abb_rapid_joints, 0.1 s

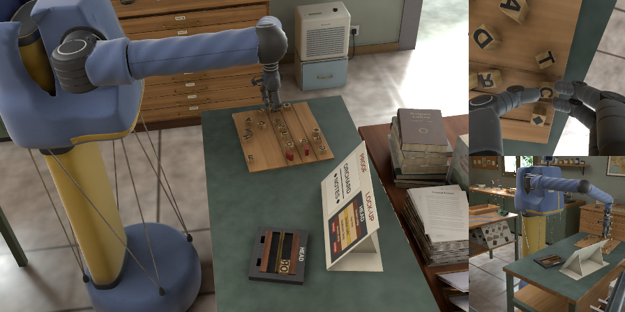R joints 93 0 -110 93 -69 1 77, 661 205 30, 1 0 -100, -28 96 0, 19, tips 0 -22 158, 15 19 160, -15 19 160. Torso joints 780. Camera 592 -1601 1289, -5 77 -64, 100 0 -7
MoveAbsJ [92.7,-0.3,-110.3,93.1,-69.4,1.0,77.1], vmax, fine, tool0;
g_MoveTo 18.8;
Set_thumb [0.0,-22.0,158.2];
Set_index [15.2,19.2,159.8];
Set_middle [-15.2,19.3,159.8];
Set_torso [779.5];

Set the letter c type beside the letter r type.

MoveAbsJ [92.8,-0.1,-110.2,93.4,-69.5,1.0,77.2], vmax, fine, tool0;
g_MoveTo 3.7;
Set_thumb [0.0,-19.7,156.9];
Set_index [15.2,16.2,159.1];
Set_middle [-15.2,16.2,159.1];
Set_torso [793.6];
